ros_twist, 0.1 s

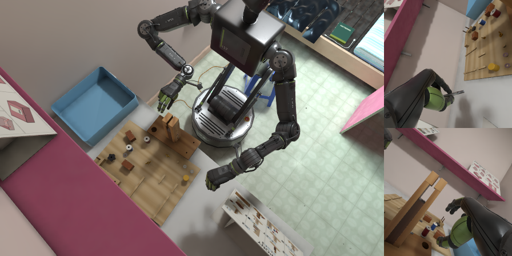R 496 -90 159, 76 10 -65, 64 8 76, 66, tips 15 6 125, 24 87 126, 6 88 126, -10 40 66, -21 39 60. L 643 339 208, 54 21 -82, -66 70 -26, 0, tips 15 -37 124, 16 -56 125, 7 -44 65, -10 -42 58, -22 -41 52. Base. Camera 803 362 1261, -27 -24 -93, -67 74 1

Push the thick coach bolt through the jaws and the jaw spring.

right_twist: {linear: {x: 0.000, y: 0.000, z: 0.000}, angular: {x: 0.00, y: 0.00, z: 0.00}}
right_gripper: {position: 0.066}
right_thumb: {thumb_x: 0.000, thumb_y: 0.000, thumb_z: 0.000}
right_index: {index_x: 0.000, index_y: 0.000, index_z: 0.000}
right_middle: {middle_x: 0.000, middle_y: 0.000, middle_z: 0.000}
right_ring: {ring_x: 0.000, ring_y: 0.000, ring_z: 0.000}
right_little: {little_x: 0.000, little_y: 0.000, little_z: 0.000}
left_twist: {linear: {x: -0.056, y: -0.017, z: 0.049}, angular: {x: -0.61, y: 0.29, z: 0.16}}
left_gripper: {position: 0.000}
left_thumb: {thumb_x: 0.000, thumb_y: 0.000, thumb_z: 0.000}
left_index: {index_x: 0.000, index_y: 0.000, index_z: 0.000}
left_middle: {middle_x: 0.000, middle_y: 0.000, middle_z: 0.000}
left_ring: {ring_x: 0.000, ring_y: 0.000, ring_z: 0.000}
left_little: {little_x: 0.000, little_y: 0.000, little_z: 0.000}
cmd_vel: {linear: {x: 0.000, y: 0.000}, angular: {z: 0.00}}
